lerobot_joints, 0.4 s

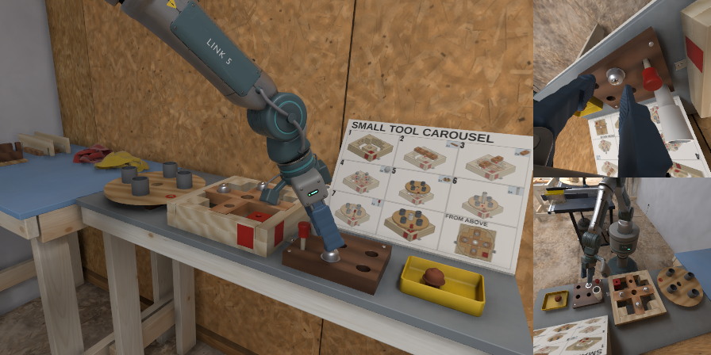R joints 27 35 94 -2 22 19, 650 -324 909, 41 -23 -88, 68 72 13, 42. Torso joints 101. Camera 102 -562 1182, 79 55 -28, 58 -82 4
{"j1.pos": 27.4, "j2.pos": 34.9, "j3.pos": 94.5, "j4.pos": -1.6, "j5.pos": 22.4, "j6.pos": 19.3, "grip.pos": 47, "t1.pos": 101.3}

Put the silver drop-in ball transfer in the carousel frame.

{"j1.pos": 27.4, "j2.pos": 38.8, "j3.pos": 91.8, "j4.pos": -1.6, "j5.pos": 21.2, "j6.pos": 19.2, "grip.pos": 47, "t1.pos": 101.3}
